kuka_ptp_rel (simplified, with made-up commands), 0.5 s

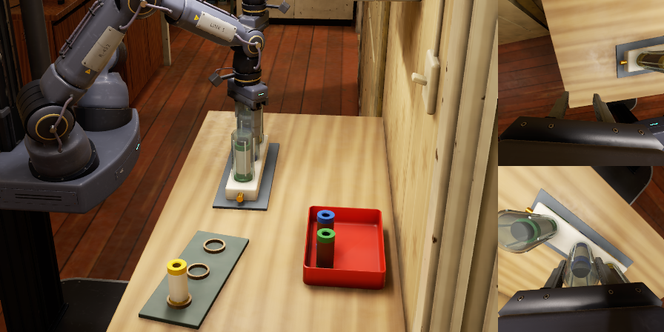R joints -31 48 -1 84 -19 60 -1, 480 23 132, 0 0 -100, -68 74 0, 54. L joints 3 18 -10 90 -17 68 -22, 456 351 211, 0 0 -100, -26 -97 0, 46. Torso joints 481. Base. Camera 700 -1549 839, -12 88 -46, 99 13 -1

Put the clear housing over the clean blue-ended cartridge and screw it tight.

R: PTP_REL {A1 -8.60, A2 1.21, A3 -13.70, A4 -0.27, A5 11.81, A6 -1.18, A7 50.30}
R: GRIP(44.6)
